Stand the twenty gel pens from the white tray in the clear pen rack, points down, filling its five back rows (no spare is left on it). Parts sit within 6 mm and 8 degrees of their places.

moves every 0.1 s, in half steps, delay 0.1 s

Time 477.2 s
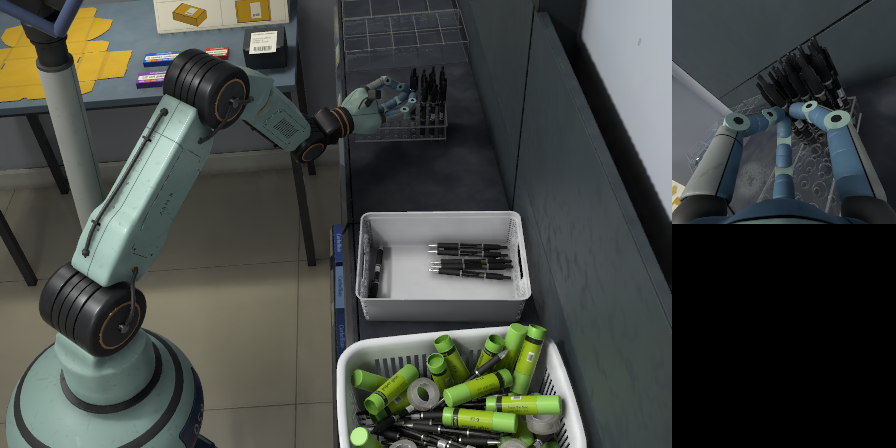C544 R516728578584502555521591465009t500488646i514508646m491505645e436662493

Rt500491501
Rt500497500
hold
hold
R496500498
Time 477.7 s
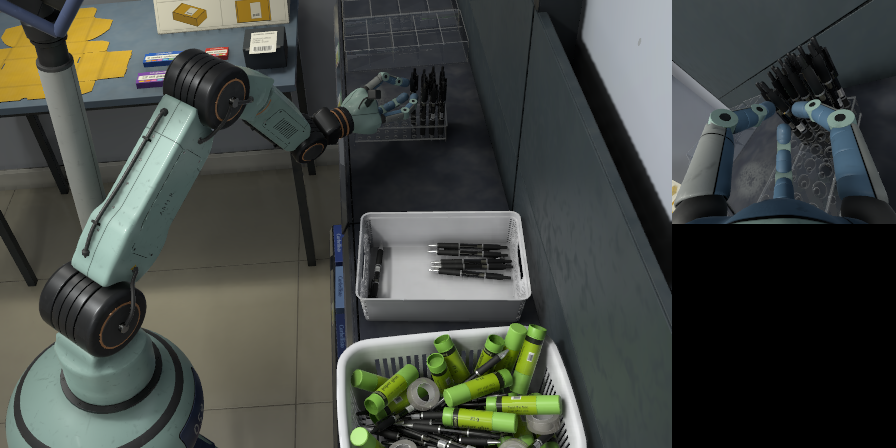C544 R516728578584502555521591465023t500480647i517510646m483510646e436662493

R491500493
R481496486500502500500
R474492475502506502500
R470488457501516506500
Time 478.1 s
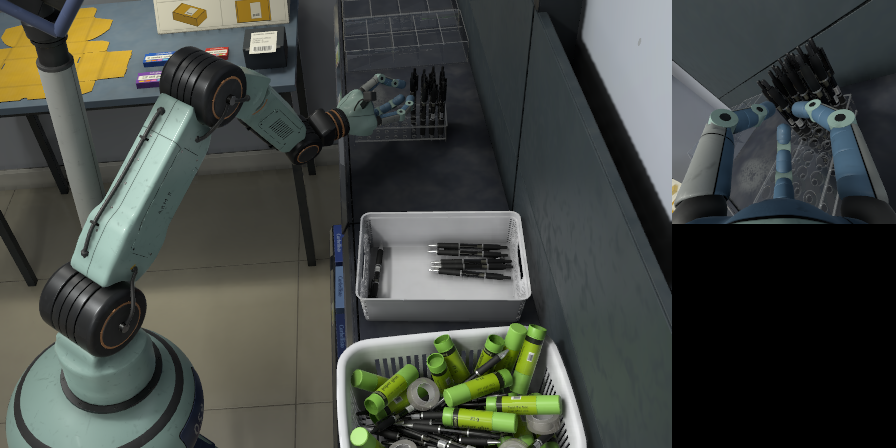C544 R513727575585502553520592465023t500480647i517510646m483510646e434659492

R475486437503528510500
R483484416504542517500
R493484399505556525500
R497484391509566531500
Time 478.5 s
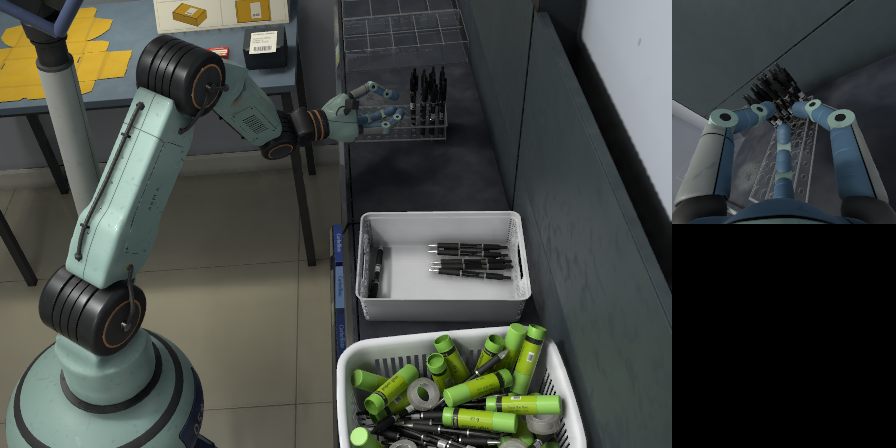C544 R509724557595512528498594465023t500480647i517510646m483510646e427651488

R498488387512570537500
R497490391516570540500
R499490393522570543500
R499490395527568545500
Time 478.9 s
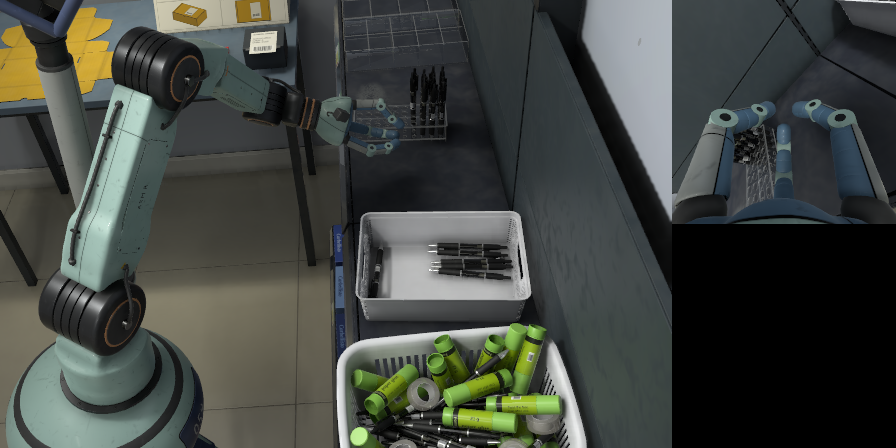C544 R508723532590539483459590488023t500480647i517510646m483510646e423644481

R499490399531566546500
R500490401535564548500
R500492405537562546500
R502490404541562547500
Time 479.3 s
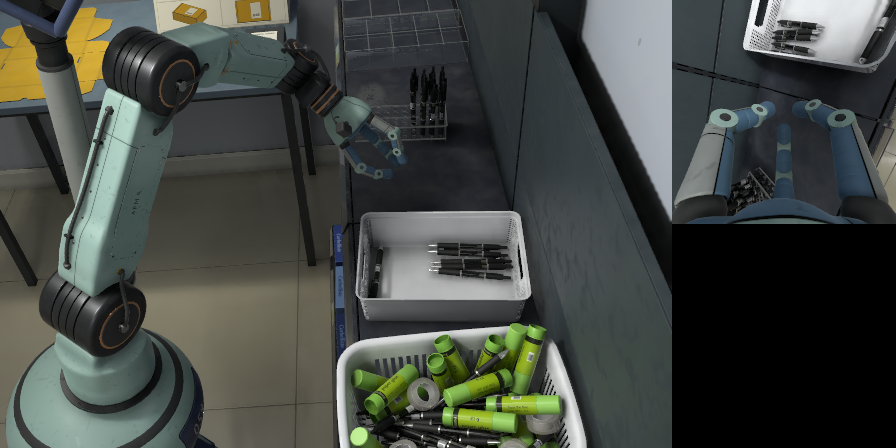C544 R506722510558573463436569535023t500480647i517510646m483510646e425639470

R502490406546560545500
R502490404550560543500
R502490406550558540500
R500490420545552531500
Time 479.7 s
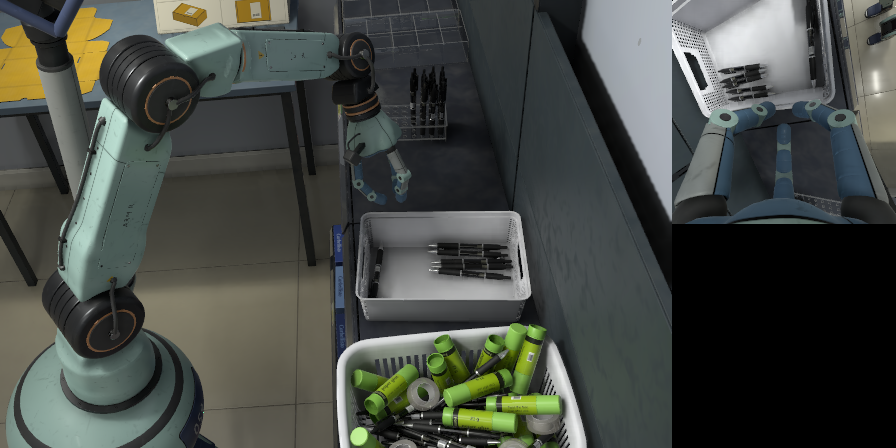C544 R504721490517596478446528580023t500480647i517510646m483510646e427635455

R501490434540544524500
R501492454528530517500
R501494472519520510500
R501498488
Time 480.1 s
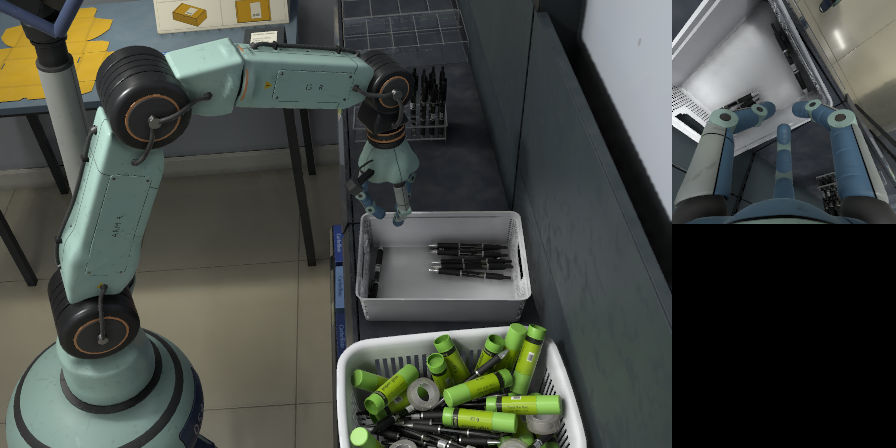C544 R504719480501600499466501594023t500480647i517510646m483510646e427633447

R500500496502502502500
hold
hold
Rt500494500i505503500m495503500
Rt500482500i515509500m485509500
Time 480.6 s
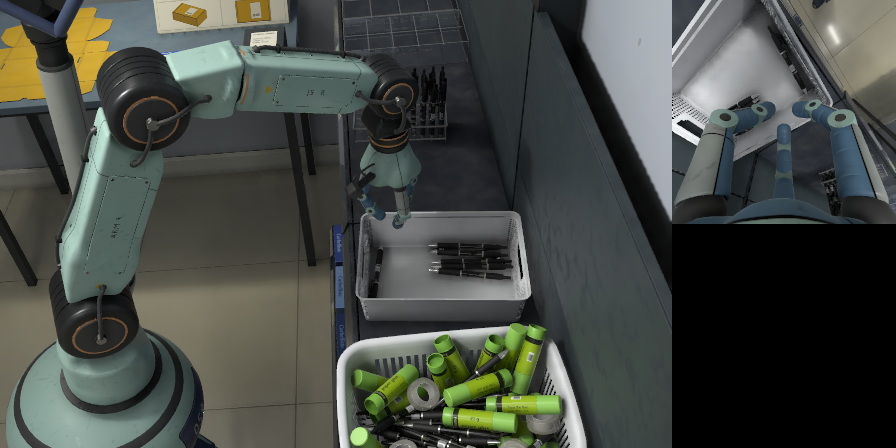C544 R504719480500600500467500594024t500480647i517510646m483510646e428633447

Rt500471500i525515500m475515500
Rt500465500i532519500m468518500
Rt500462500i535520500m466520500
Rt500465499i530517500m469518500
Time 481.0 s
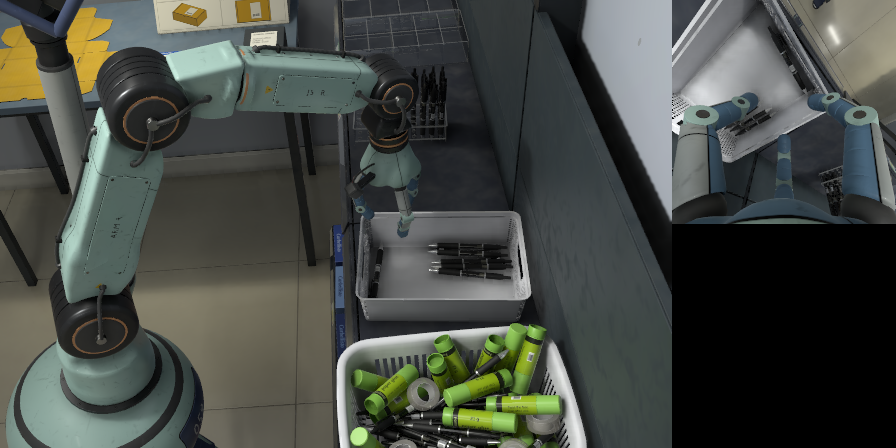C544 R504719480500600500467500594087t500447647i544525647m456525647e428633447

Rt500476499i522512499m478513499
hold
hold
Rt500499500i501501500
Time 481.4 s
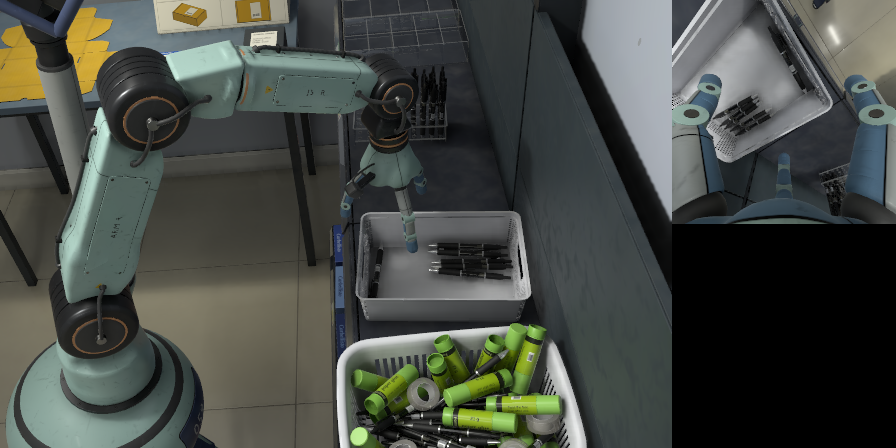C544 R504719480500600500467500594142t500417647i571541647m429541647e428633447

R502504496t500509500i495498500m505497500
R509512489498500496500t500507500m505497500
R516520478499500492500
R526530465499500488500t500503500i496498500m504498500
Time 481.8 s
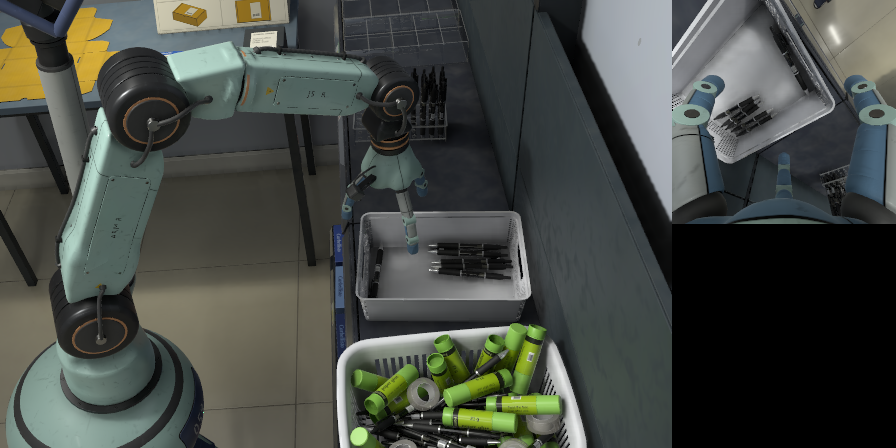C544 R506721478502600499467501594137t500424647i566539647m433539647e428634447

R528534461497500488500i496497500m504498500
R521526468497500492500i497498500
R512520481499500494500t500499500i499499500m501499500
R505518492t500503501i495497502m505497502
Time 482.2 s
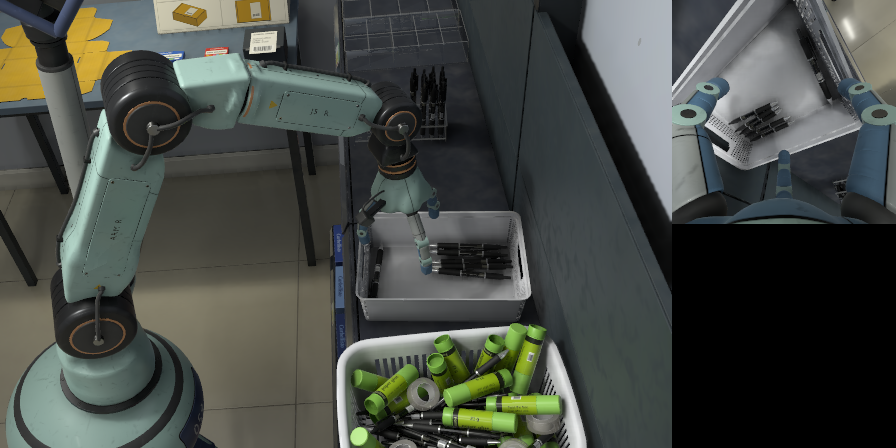C544 R511727471509600498467505594129t500427647i562536647m438536647e429634445

R500524498t500499500i498499500m501499500
R500538500t500504501i494496501m506496501
R500548500t500500499i501500499m499500499
R500552500t500501499i503502499m497502499
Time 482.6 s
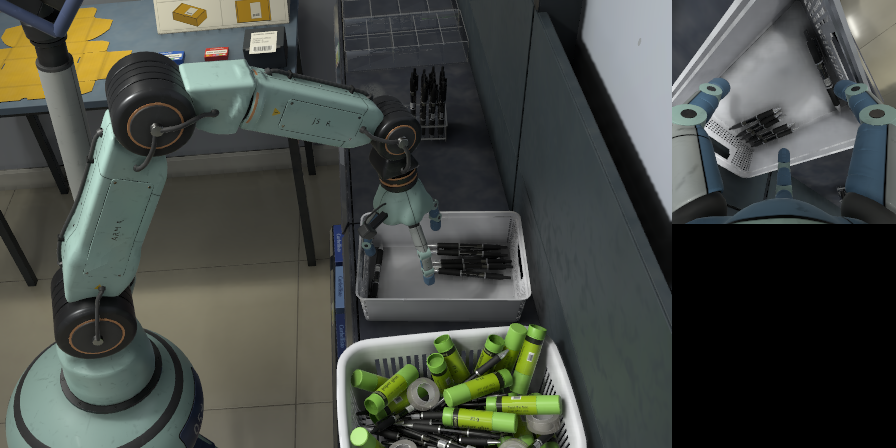C544 R511734470510599498467505594122t500428648i558534648m441534648e431635446

R500548500
R500538500
R498528500i502501500
R500516500
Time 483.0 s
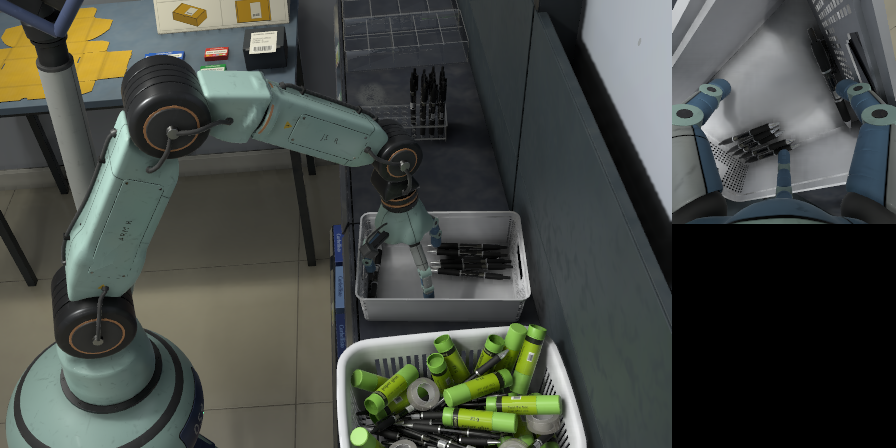C544 R511743470510599498467505594127t500428647i561536647m438536647e435637447

R500508500
Ri501500500
hold
hold
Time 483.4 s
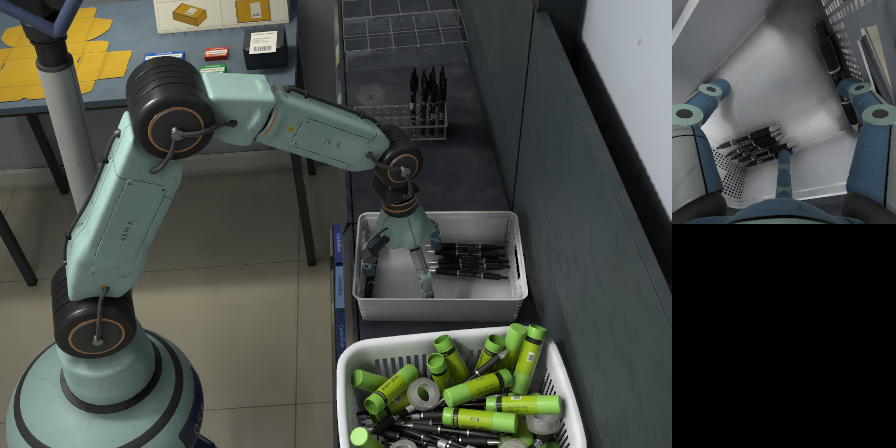C544 R511744470509600498467505594128t500428646i563536647m438536647e435638447

R502504500
R504502498
R508500499
R514500499i498499500
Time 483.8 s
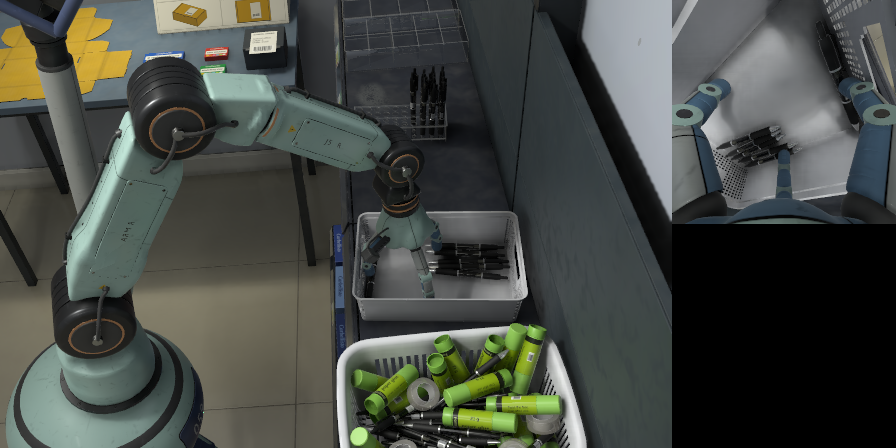C544 R512744470509600498467505594129t500428646i564537646m438536647e436638447

R520500498
R524500499
R526502499i496498501
R526502499
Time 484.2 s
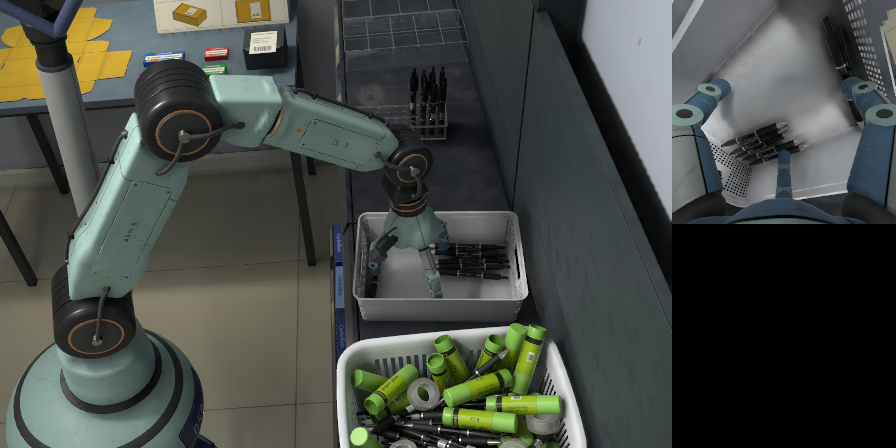C544 R516744470509600498467505594129t500428646i564537645m438536647e439640448

R526502499i497499501
R526498499i500500501
R520492498
R516486498
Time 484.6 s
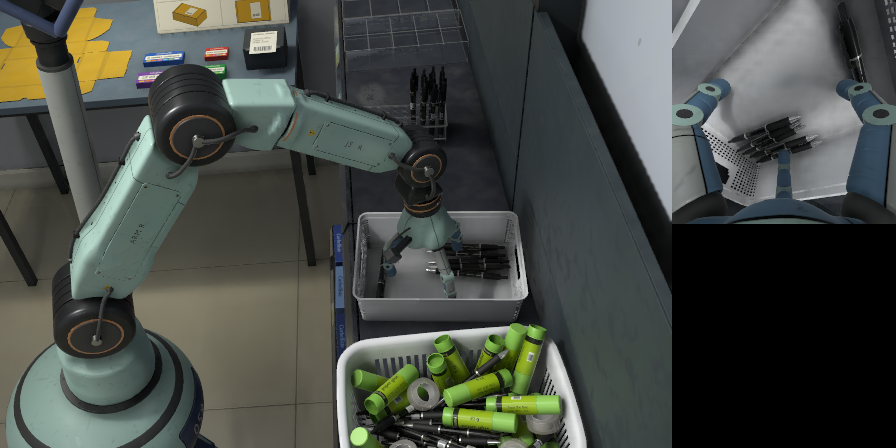C544 R521744470510600498467505594127t500428646i562536647m438536647e442642448

R508484499
R504486500
hold
R500498500
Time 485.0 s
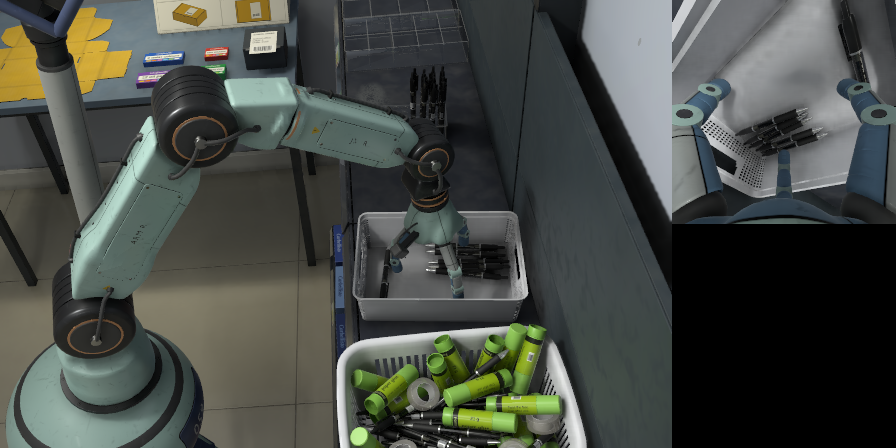C544 R523741469510599498467505594128t500428646i562536647m438536647e442642448

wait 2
R500498500t500512500i491495500m510494500
R500496500
R500494500i491495499m510494500
R500490500t500505500i491495500m510494500
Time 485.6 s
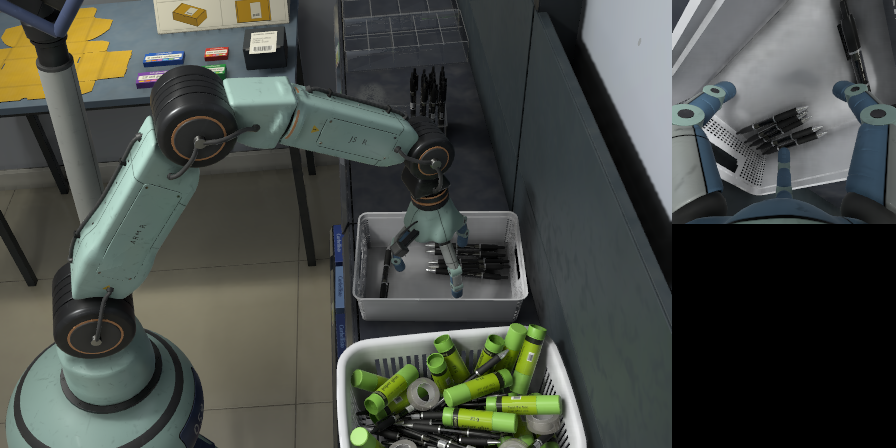C544 R523740469510599498467505594109t500438647i555532647m446531647e442642448

R500486500t500503500i491494500m510494500
R500482500t500504500i490494500m510494500
R500474500t500506500i490494500m510494500
R500468500t500508500i490494500m510494500
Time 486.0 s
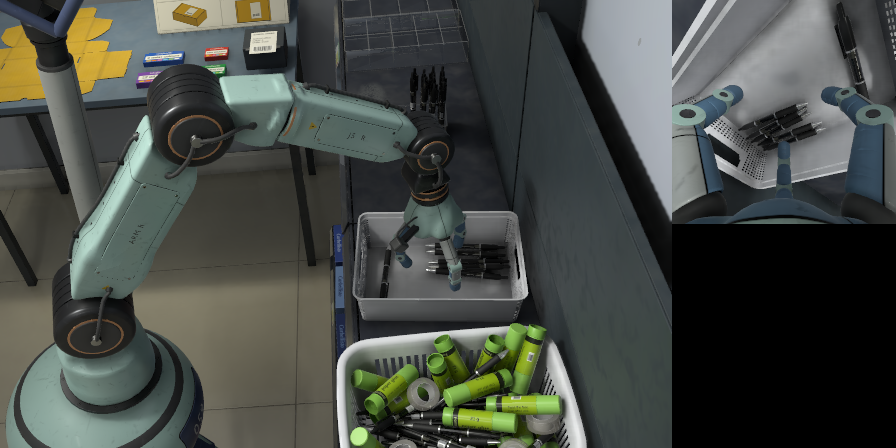C544 R523737469510599498467505594090t500443647i545525647m457525647e440641447

R500464500t500509500i490494500m510494500
R500464500500498500500t500509500i489494500m511494500
R496466504500492500500t500511500i489494500m511494500
R489472505498484502500t500512500i489494500m511494500
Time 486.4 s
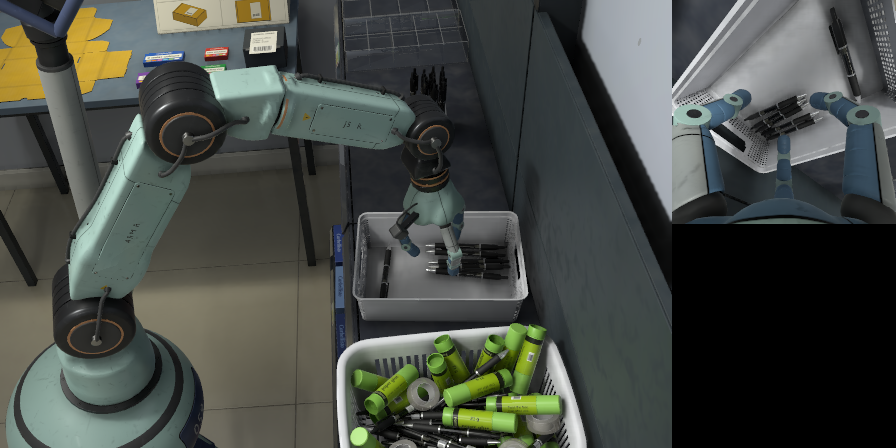C544 R523729469510599498466505594064t500453647i533519647m468518647e438639447

R485478508498474504500t500512500i489494500m511494500
R481484512498466504500t500512500i495497500m505497500
R476490514497460506500t500512500i495497500m505497500
R472492515497458506500t500512500i496498500
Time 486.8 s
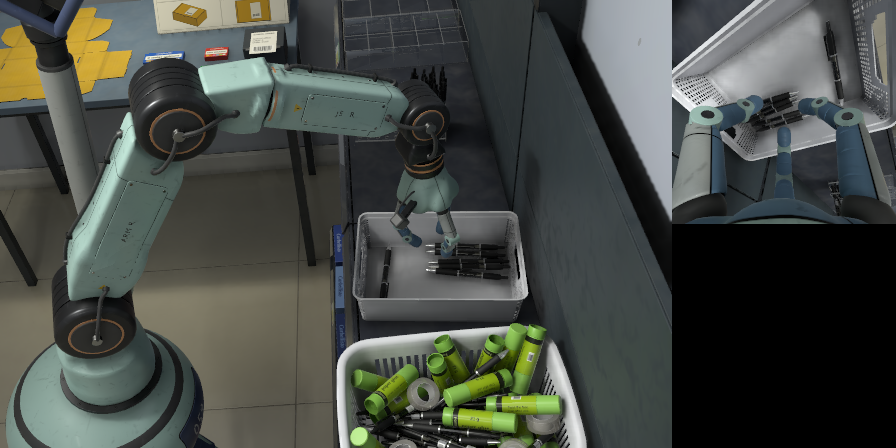C544 R519725472509600498447506584039t500468647i523513647m479512647e435637447

R472492515497456506500t500502499i493496498m506496498
R472492513498456504500t500504500i498499500m501499500
R474492513498458504500t500502499i496498498m503498498
R474492515499458506500t500507498i494496497m506497497
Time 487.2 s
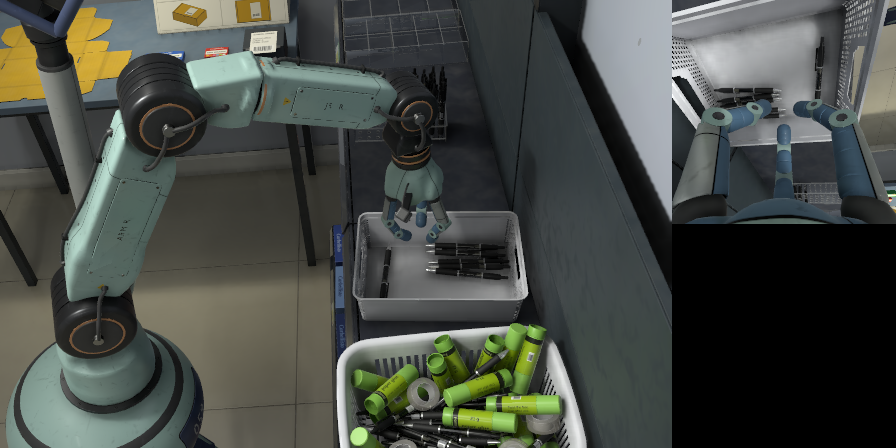C544 R513723475506600499422505562027t500475646i518510646m482510646e431635447

R474492515499456506500t500501500i499500500m501500500
R474492513500456504500t500500501i503502501m497502501
R472492513500456504500m495503502
R472492513500458504500
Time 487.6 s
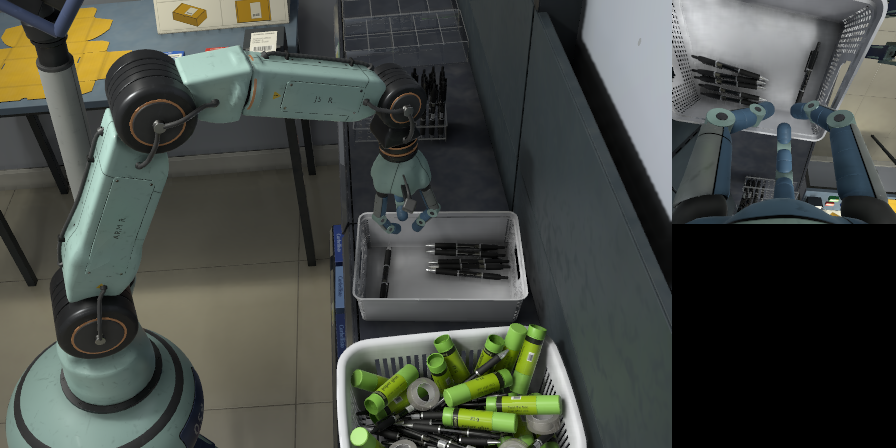C544 R507721478503600500406503534024t500478646i517510646m483510646e428634447

R476492514500462504500
R481492510500466504500
R487496507500476502500
R491498505500486502500
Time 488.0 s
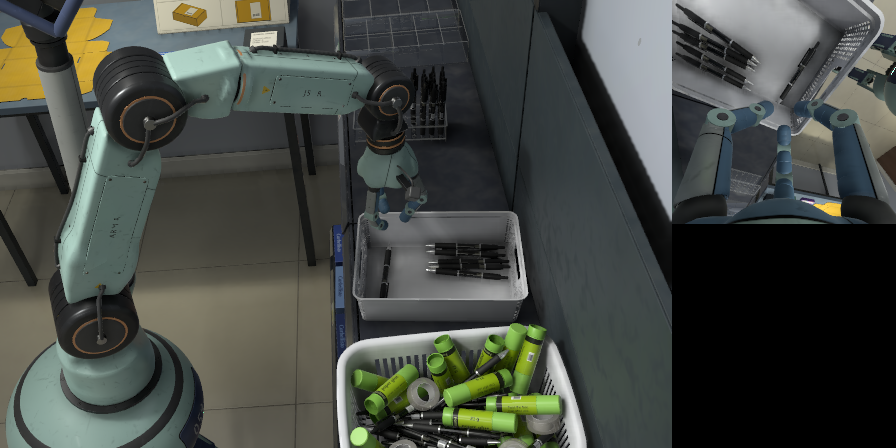C544 R502720480500600500400500507028t500478647i519511646m481511646e426633447

R496498504500492502500
hold
hold
hold
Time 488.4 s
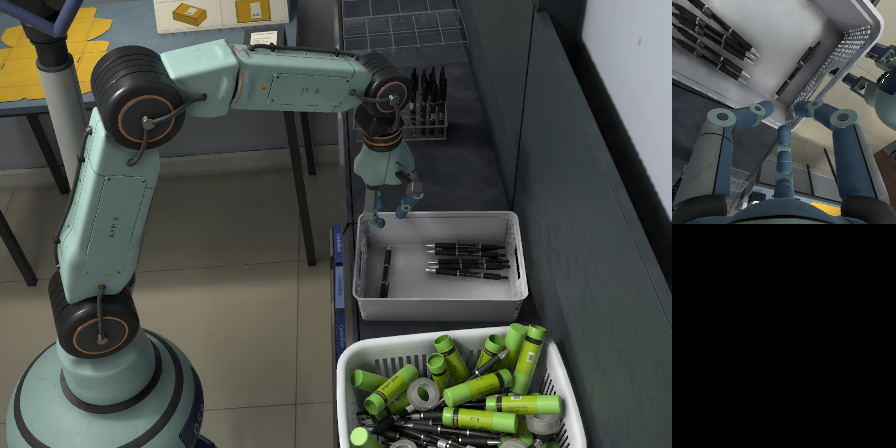C544 R502719481500600500400500502028t500478647i519511646m481511646e426633447

R499516494500502502500t500502499i498499499m502499499
R497534488502506504500t500505498i494496498m506496498
R494560481501510508500t500501500i499499500m501499500
R491580475501510512500t500503499i496498498m504497498
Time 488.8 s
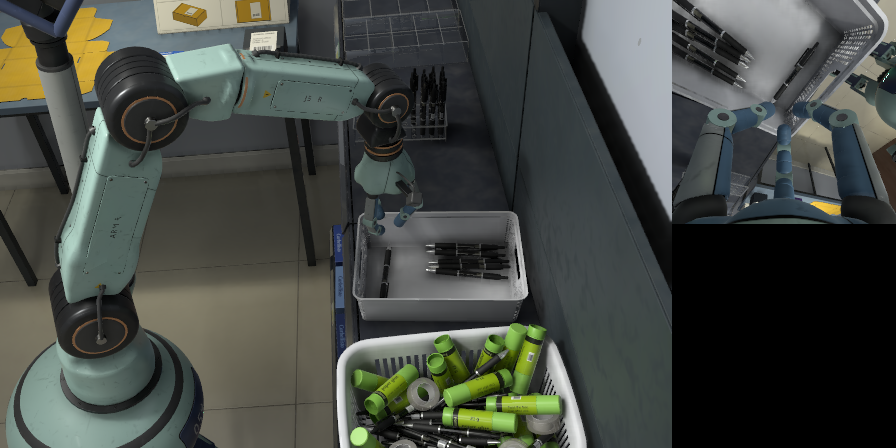C544 R501727479496600500400496506020t500481645i516509645m484509645e428634447

R493586475501510510500t500500501i501501501m499501501
R494578481501508508500t500501500i498499500m502499500
R496562485500506502500t500504498i495497498m505497498
R497544490498502496500t500501500i500500501m501500500
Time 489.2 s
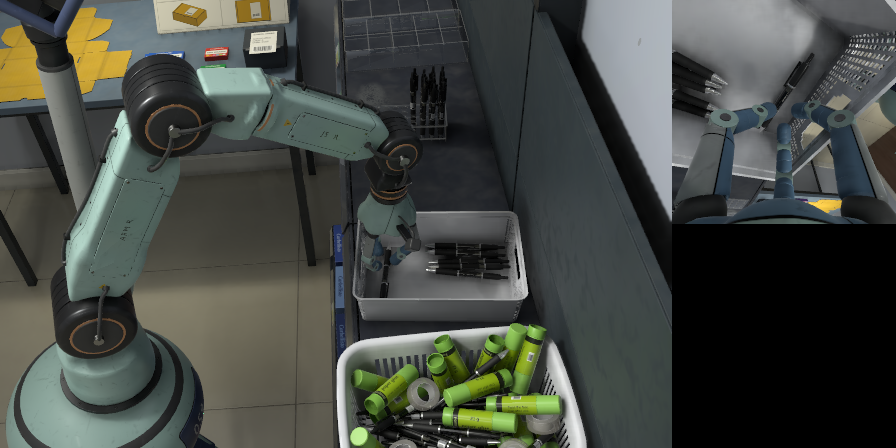C544 R499743474490600501401490512018t500482645i514508645m486508645e435637448

R499528486499500490500t500499501i502501501m498501501
R500518482499500486500i504502502
R502510484499500488500
R501506492499500492500
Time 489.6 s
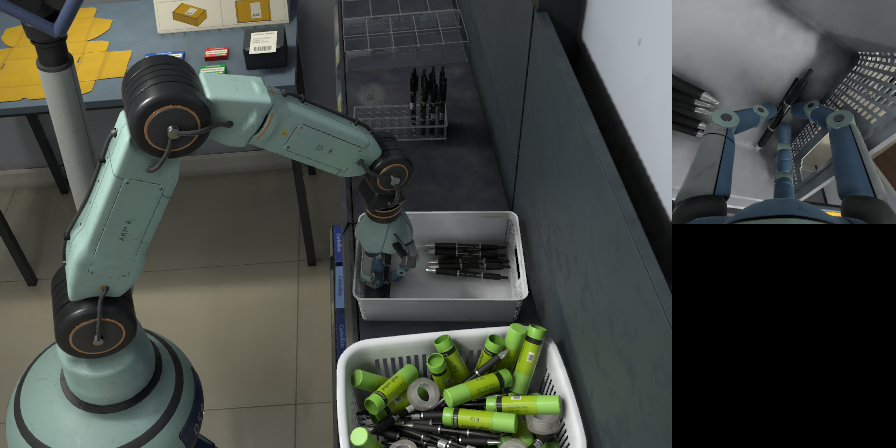C544 R500748471498600500401498512020t500481646i516509646m484509646e433636447

hold
hold
Rt500504501i497498501m503498501
hold
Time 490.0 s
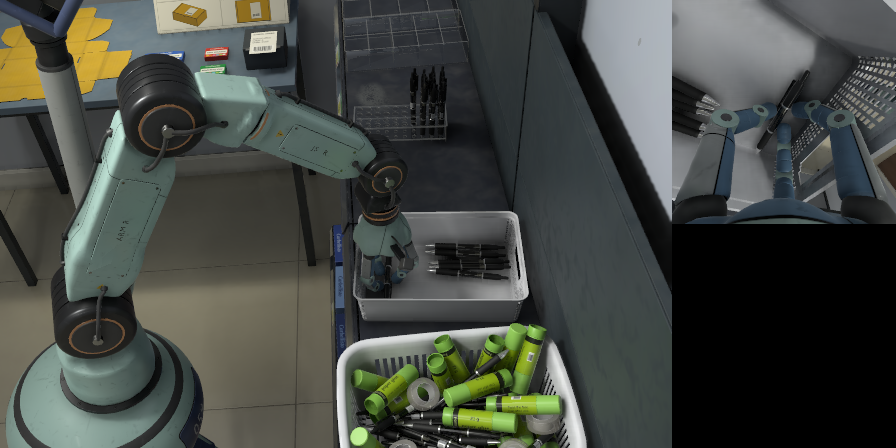C544 R500748471500600500401500512020t500482646i516509646m484509646e433636446

Rt500505500i496498500m504498500
Rt500501500i495497500m505497500
Ri495497499
Ri495497500m505497500
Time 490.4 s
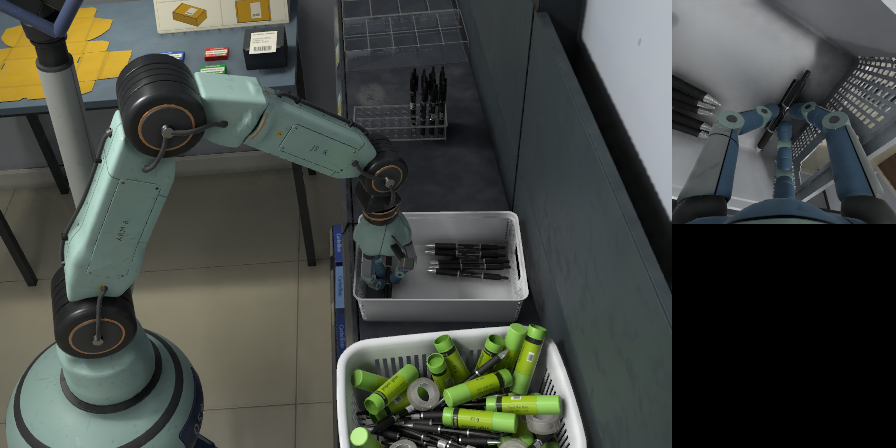C544 R500748471500600500401500512013t500484647i512507647m488508647e433636446

Ri495497499m505496499
R500504498t500501499i495497499m505496499
Ri495496499m505496499
Ri495496499m505496499
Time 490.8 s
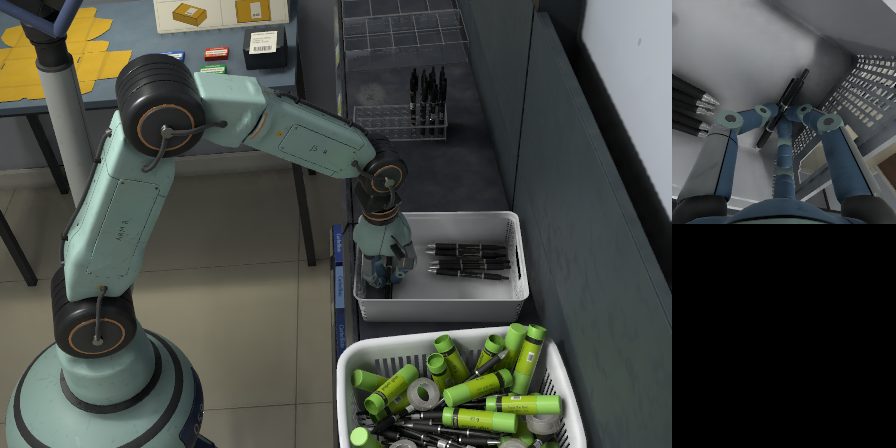C544 R500748471500600500401500512008t500483647i507506647m492506647e433636446

R500504500t500503499i499498499m502498499
Rt500506498i496496497m505496497
Rt500510496i492494494m509494494
Ri490494494m510494494
Rt500510496
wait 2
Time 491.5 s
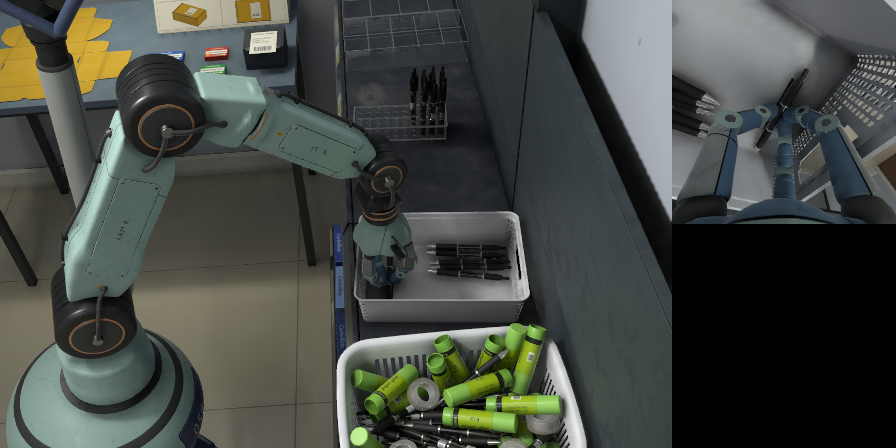C544 R500748471500600500401500512005t500484647i506505646m494505646e433636446

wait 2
R500496500
R500486500
R500462500
R500436500
R500416500t500505498i491496495m509495495
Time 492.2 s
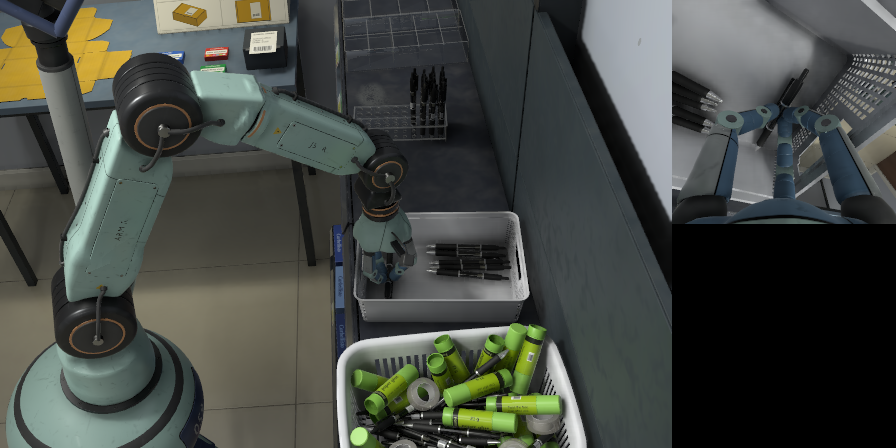C544 R500742471500600500401500512000t500490645i506502646m494502646e429634445

R500410500t500504498i491496495
R500430500t500501502i498500501m503500501
R500456500t500502502
R500478500
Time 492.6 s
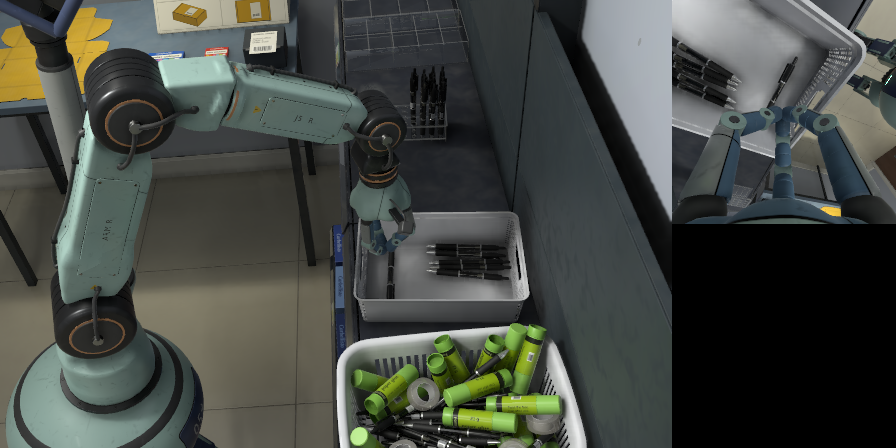C544 R500726471500600500401500512000t500489646i506502647m493502647e423631443

Rt500506500
Rt500503498i495498497m505498497
Rt500505497i492496496m508496496
Rt500505497
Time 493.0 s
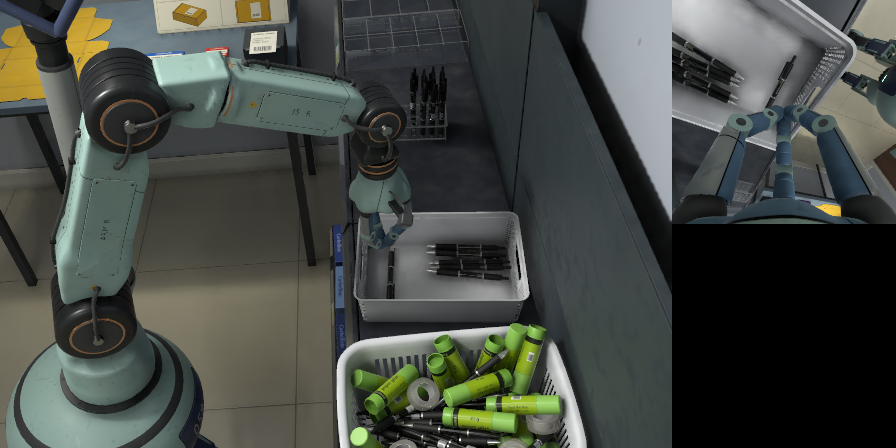C544 R499724471500600500401500512000t500491647i506503648m494503648e423631443

R500500500t500505498m507496496
Rt500497502i500501500m500501500
Rt500482506i521513506m479513506
Rt500452506i545527505m455527505
Rt500440500i552531501m448530501
Rt500448495i548528494m452527494
